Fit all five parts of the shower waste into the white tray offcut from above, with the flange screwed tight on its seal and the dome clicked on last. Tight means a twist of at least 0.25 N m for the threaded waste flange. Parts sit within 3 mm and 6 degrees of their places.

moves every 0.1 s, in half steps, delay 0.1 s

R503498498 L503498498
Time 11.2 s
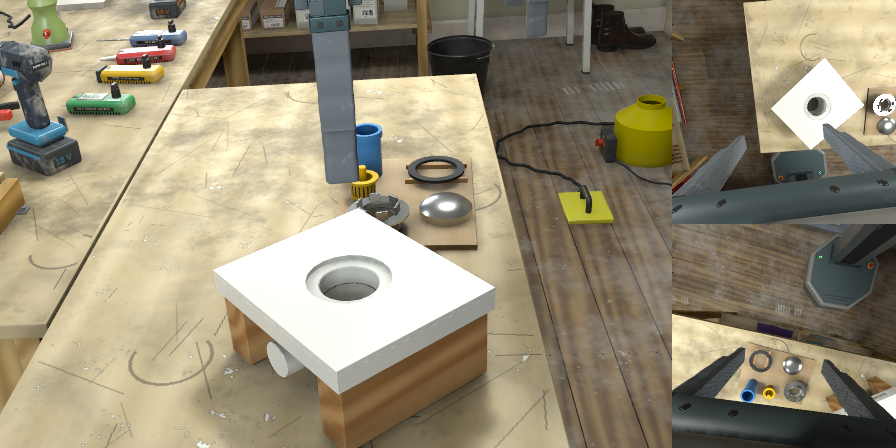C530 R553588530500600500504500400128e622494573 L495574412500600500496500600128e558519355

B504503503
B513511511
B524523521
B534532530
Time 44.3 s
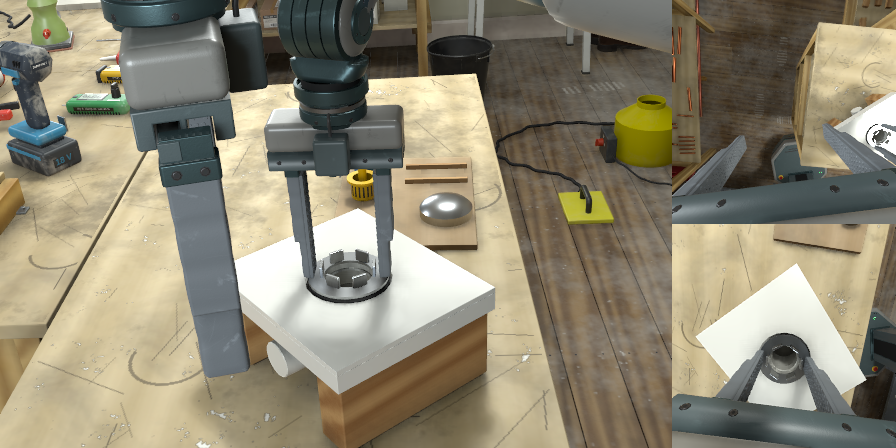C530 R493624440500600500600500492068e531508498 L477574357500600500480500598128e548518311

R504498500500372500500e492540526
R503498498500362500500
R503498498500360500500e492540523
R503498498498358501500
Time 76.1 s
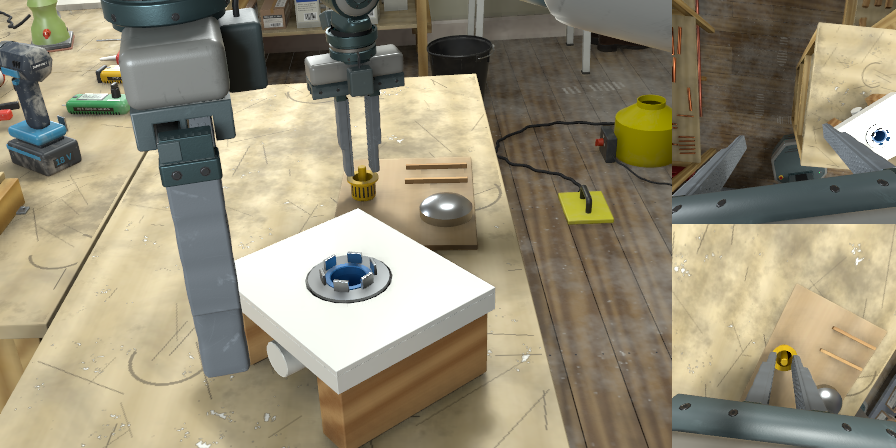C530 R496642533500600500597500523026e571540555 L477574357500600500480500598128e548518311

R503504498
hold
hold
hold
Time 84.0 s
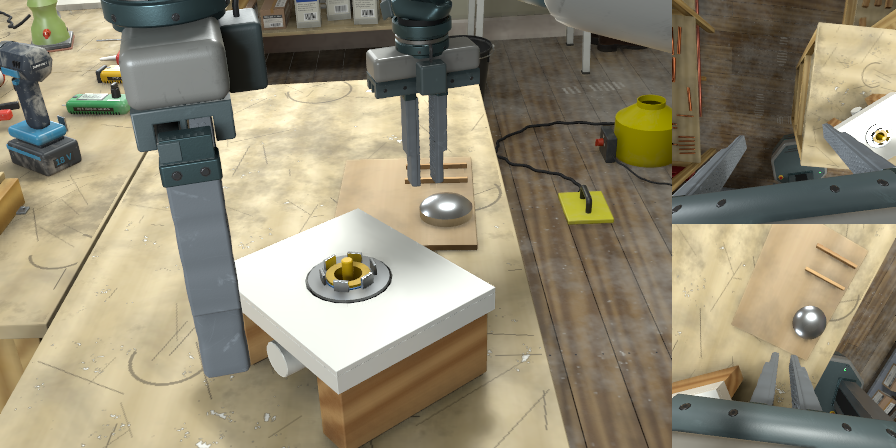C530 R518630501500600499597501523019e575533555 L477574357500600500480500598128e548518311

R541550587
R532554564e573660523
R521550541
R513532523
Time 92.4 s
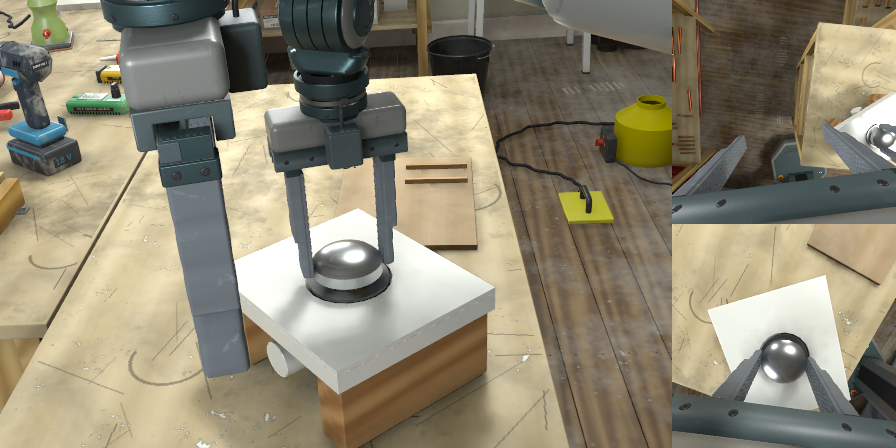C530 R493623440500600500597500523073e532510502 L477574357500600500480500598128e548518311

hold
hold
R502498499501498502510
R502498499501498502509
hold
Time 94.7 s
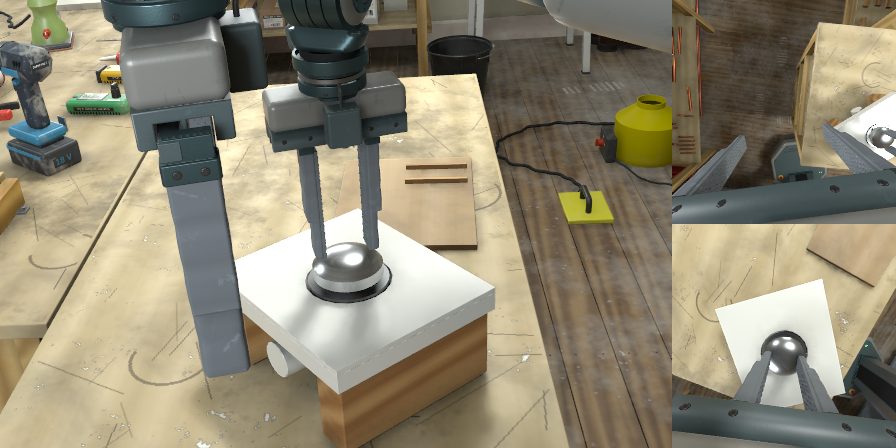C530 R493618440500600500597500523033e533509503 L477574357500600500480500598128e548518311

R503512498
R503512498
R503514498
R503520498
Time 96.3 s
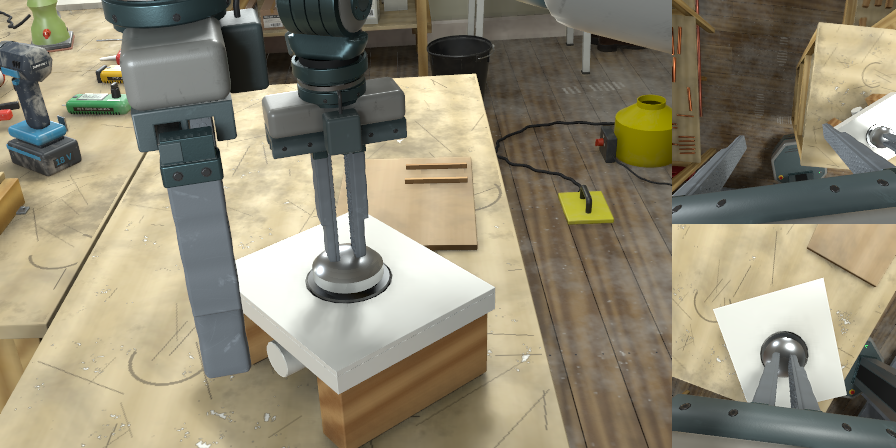C530 R493619440500600500597500523016e533509502 L477574357500600500480500598128e548518311

R503460498501500502540
R511426498500500500540e520472511
R523402500500500500540e532462519
R544400505500500500523e541458527
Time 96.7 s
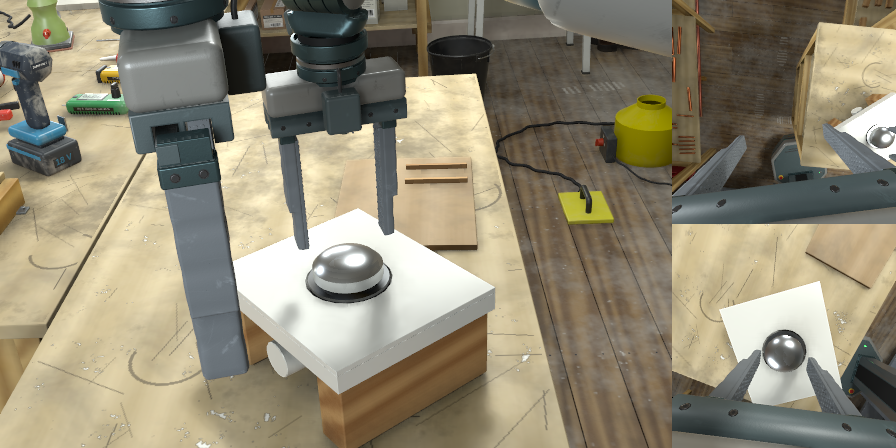C530 R494609440500600500597500523096e536504504 L477575357500600500480500598128e548518311

R558414508
R558442508
R548464507
R530482504
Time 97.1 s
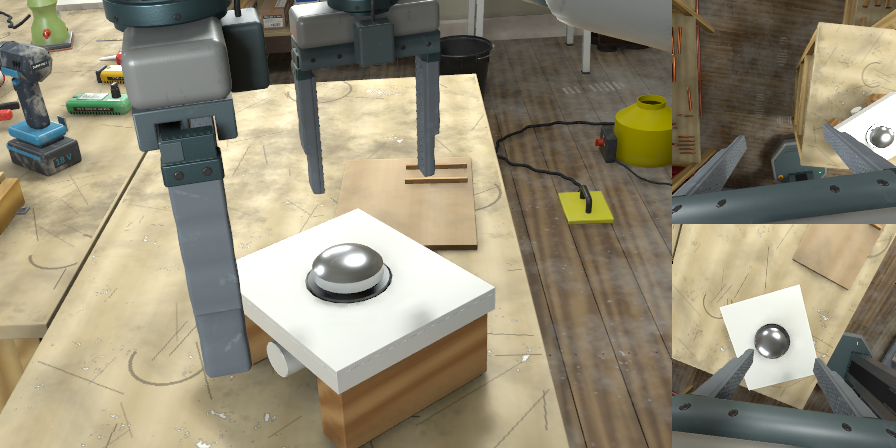C530 R502598441499600500597501523100e543498508 L477574357500600500480500598128e548518311

hold
hold
hold
R503498498
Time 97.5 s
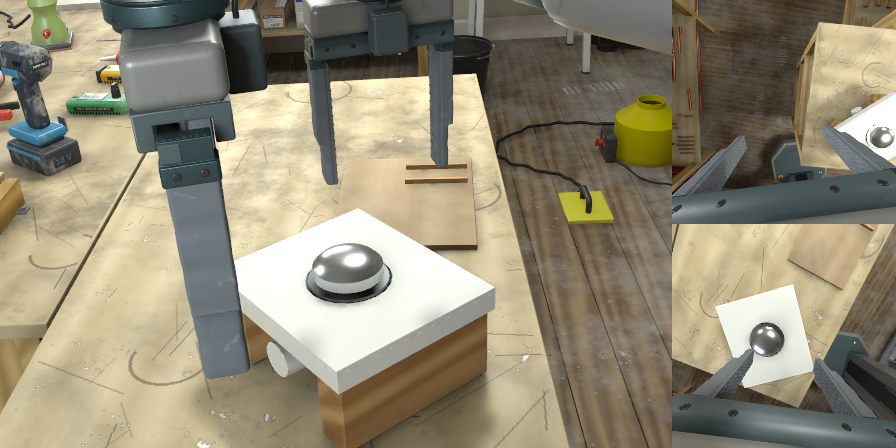C530 R504596442500600500597500523100e545497510 L477575357500600500480500598128e548518311

hold
hold
hold
hold
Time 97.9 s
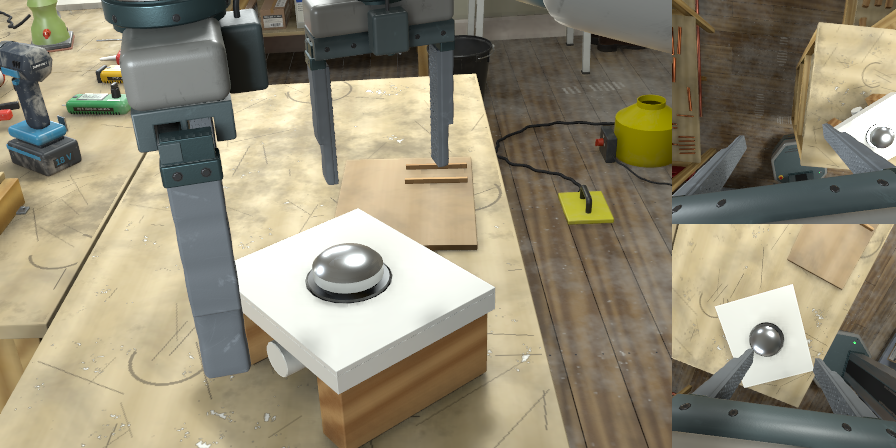C530 R504596442500600500597500523100e545497510 L477574357500600500480500598128e548518311

hold
hold
hold
hold
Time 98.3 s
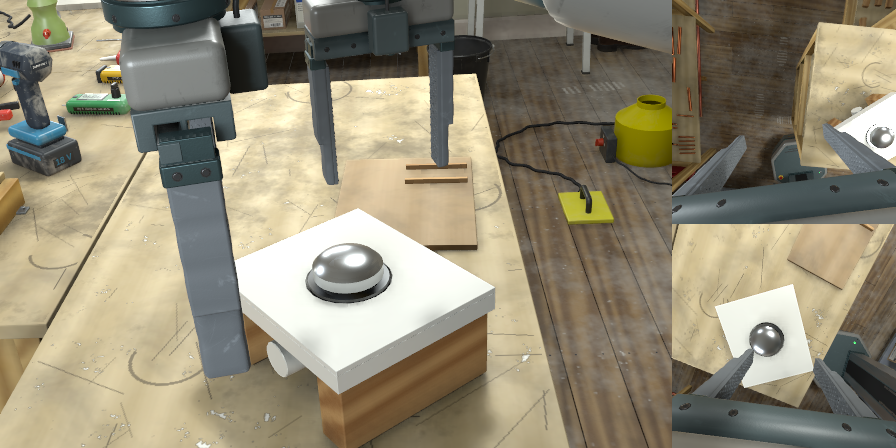C530 R504596442500600500597500523100e545497510 L477574357500600500480500598128e548518311

done
